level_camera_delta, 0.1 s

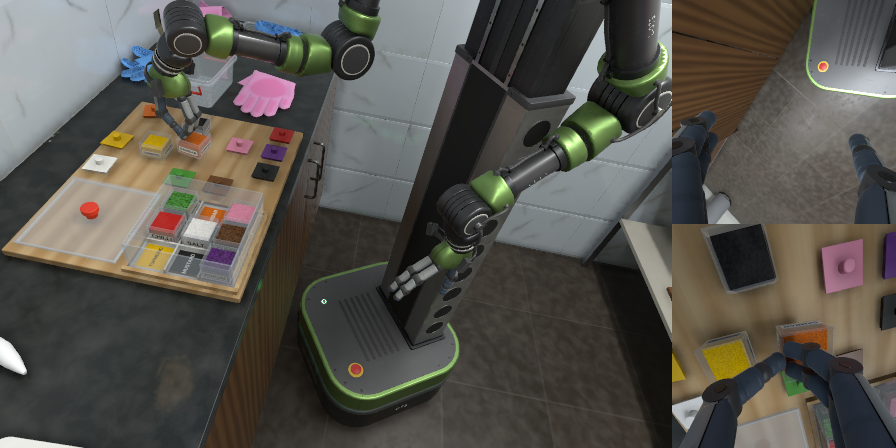R -273 586 831, 13 99 -4, 95 -14 -28, 0, tips 0 -7 145, 12 7 146, -12 7 146. L 278 750 564, -35 93 -15, 85 38 36, 126, tips 0 75 145, 12 -74 147, -12 -74 147. Base. Camera 1537, 9 71 70, 99 -12 0

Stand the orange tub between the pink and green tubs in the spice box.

R524467440501495503500t500515492i500489495m500488495 L500500500 B500500500
